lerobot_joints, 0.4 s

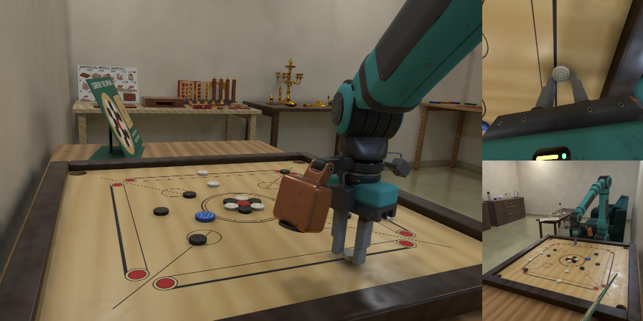R joints 16 -2 126 0 56 -123, 548 -137 22, 0 0 -100, -96 -29 0, 30. Base. Camera 107 215 289, 91 -34 -23, -33 -94 5
{"j1.pos": 15.7, "j2.pos": -2.1, "j3.pos": 126.0, "j4.pos": 0.0, "j5.pos": 56.0, "j6.pos": -122.8, "grip.pos": 27, "forward.pos": 0.0, "left.pos": 0.0, "turn_left.pos": 0.0}

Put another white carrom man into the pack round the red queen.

{"j1.pos": 9.9, "j2.pos": 3.4, "j3.pos": 118.1, "j4.pos": 0.1, "j5.pos": 58.5, "j6.pos": -117.0, "grip.pos": 25, "forward.pos": -0.2, "left.pos": 0.0, "turn_left.pos": 0.0}
